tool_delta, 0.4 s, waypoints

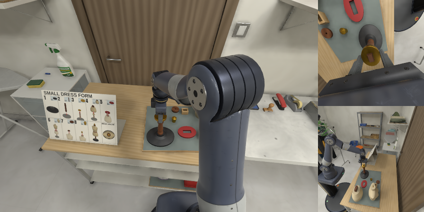R 8 551 459, -1 100 0, 0 0 -100, 51. Base. Head 5 46. Camera 1555, 0 72 69, 100 0 0

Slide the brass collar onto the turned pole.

R501500511500500500490 E500500
